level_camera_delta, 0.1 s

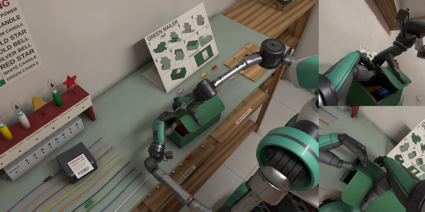R 110 1020 803, 11 99 -13, -65 17 74, 96, tips 15 -33 109, 21 115 118, 4 118 117, -12 114 117, -28 110 99. L 67 999 773, 71 20 68, 45 62 -65, 0, tips 15 -42 124, 21 -56 125, 5 -58 122, -12 -60 119, -27 -57 109. Base. Camera 1142, 0 76 64, 100 0 0

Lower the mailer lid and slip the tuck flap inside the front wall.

R499504502502501502500t500502501i500500500m500500500r500500500l500501499 L500499500500500499500t510468484i500507497m500510495r501506498l500499500
